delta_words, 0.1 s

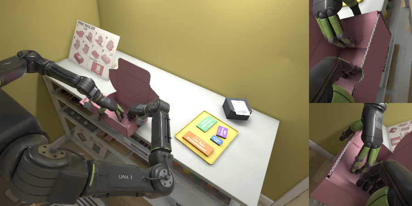R -55 700 628, -12 99 11, -76 -16 62, 43, tips 15 17 125, 21 75 125, 4 75 125, -13 72 122, -27 72 109. L -186 724 663, -7 100 -3, -99 -7 -13, 96, tips 16 8 124, 21 -104 125, 4 -109 124, -13 -107 122, -28 -103 103. Base. Camera 1565, 4 67 74, 100 -7 0

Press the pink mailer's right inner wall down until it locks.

R right 1 down 1 away 1 tipaway 0 close 1t500501500i500500500r500500500l500500500 L left 3 down 10 near 1 tipnear 1 tipleft 3 close 1t500500500i500498499m500506502l499500499 B500500500
